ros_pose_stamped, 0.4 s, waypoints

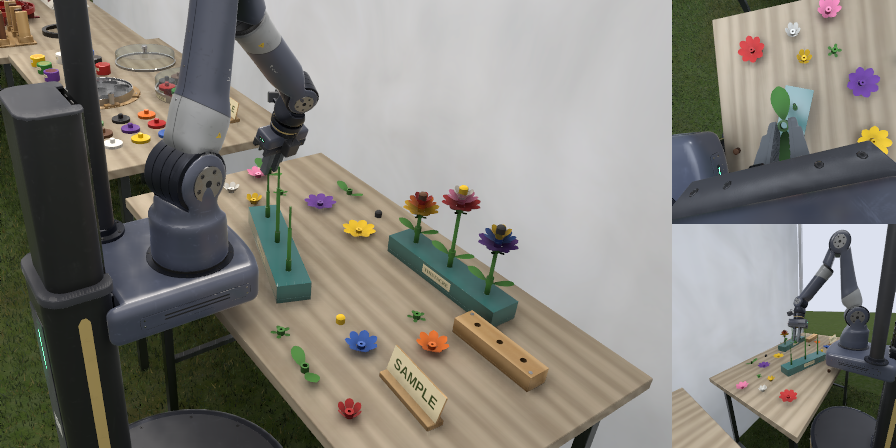R 335 177 198, -6 39 -92, 99 16 0, 15. Base. Camera -359 -1013 876, 52 69 -51, 82 -57 6
pose: {position: {x: 0.3351, y: 0.1771, z: 0.1978}, orientation: {x: -0.634, y: -0.746, z: -0.132, w: 0.153}}
gripper: {position: 0.0150}
base: {forward: 0.0000, left: 0.0000, turn_left: 0.000}

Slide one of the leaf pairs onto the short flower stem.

pose: {position: {x: 0.3513, y: 0.2056, z: 0.1915}, orientation: {x: -0.635, y: -0.746, z: -0.133, w: 0.152}}
gripper: {position: 0.0113}
